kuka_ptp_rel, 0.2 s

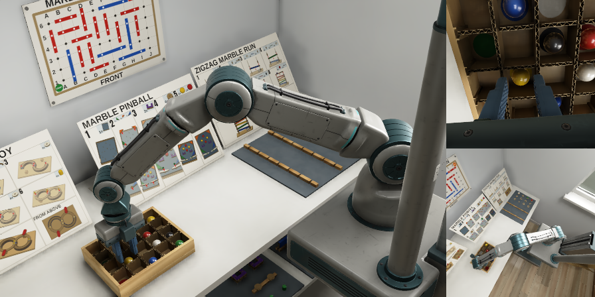R joints -45 61 6 72 -6 48 51, 481 470 822, -1 0 -100, 1 -100 0, 31. Torso joints 553. Base. Camera -375 842 1741, 63 -53 -57, -67 -74 -6

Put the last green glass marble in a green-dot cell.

PTP_REL {A1 0.93, A2 -2.72, A3 0.07, A4 3.29, A5 0.04, A6 -0.56, A7 -0.65}
